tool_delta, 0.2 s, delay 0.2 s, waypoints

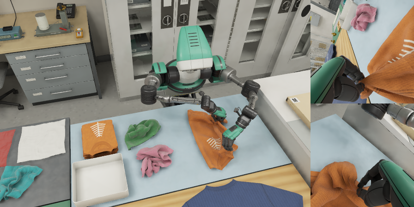R 371 1194 1031, 1 100 0, 97 -1 24, 0, tips 14 41 123, 17 54 125, 7 45 63, -10 43 56, -22 42 51. L 399 1166 812, 9 92 -38, 97 0 24, 0, tips 10 -49 120, 18 -58 125, 2 -58 126, -12 -51 121, -28 -53 109. Base. Camera 2077, 0 71 70, 100 1 0

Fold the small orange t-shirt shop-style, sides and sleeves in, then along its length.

R495478520500500500500t506533482i507465479m500500501r500500500l500500500 L501497506499499500500t510474485i502520491m502511494r500498500l500499500
